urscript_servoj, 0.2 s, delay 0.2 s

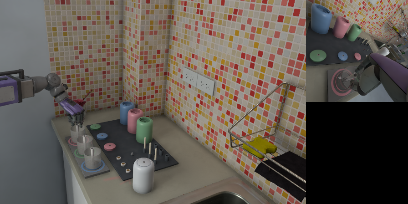R joints -1 87 36 -33 -73 71, 627 -79 102, -1 3 -100, 44 -90 -3, 10, tips 15 28 122, 15 68 123, 7 36 87, -8 31 78, -18 32 70. Torso joints 656. Base. Camera -36 -1105 746, 70 59 -40, 66 -75 5
servoj([-0.0166, 1.5117, 0.036, -0.5797, -1.2688, 1.2449])
rq_move(228)
set_thumb([0.015, 0.028, 0.122])
set_index([0.015, 0.068, 0.123])
set_middle([0.007, 0.036, 0.087])
set_ring([-0.008, 0.031, 0.078])
set_little([-0.018, 0.032, 0.070])
set_torso([0.656])
set_base([0.000, 0.000, 0.0000])

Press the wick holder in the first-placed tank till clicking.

servoj([-0.0607, 1.5196, 0.031, -0.6162, -1.2976, 1.2824])
rq_move(227)
set_thumb([0.015, 0.027, 0.122])
set_index([0.015, 0.069, 0.123])
set_middle([0.007, 0.036, 0.086])
set_ring([-0.009, 0.031, 0.078])
